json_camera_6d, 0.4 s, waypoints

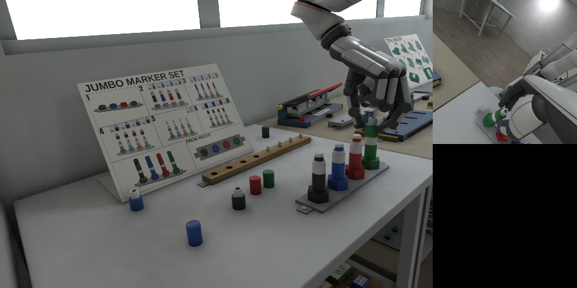R 352 -50 666, 8 95 31, 75 15 -64, 29, tips 22 41 177, 34 92 178, 9 92 178, -14 57 94, -30 56 85. Base. Camera 1167, -10 -94 -32
{"arm": {"position": [0.352, -0.050, 0.666], "rotation": [0.654, -0.281, 0.702, 0.753, 0.149, -0.641], "gripper": 0.029, "thumb": [0.022, 0.041, 0.177], "index": [0.034, 0.092, 0.178], "middle": [0.009, 0.092, 0.178], "ring": [-0.014, 0.057, 0.094], "little": [-0.030, 0.056, 0.085]}, "base": [0.000, 0.000, 0.000]}

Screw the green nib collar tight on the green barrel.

{"arm": {"position": [0.352, -0.051, 0.664], "rotation": [-0.192, -0.287, 0.938, 0.976, -0.151, 0.154], "gripper": 0.030, "thumb": [0.022, 0.041, 0.177], "index": [0.034, 0.092, 0.178], "middle": [0.009, 0.092, 0.178], "ring": [-0.014, 0.057, 0.094], "little": [-0.029, 0.055, 0.084]}, "base": [0.000, 0.000, 0.000]}
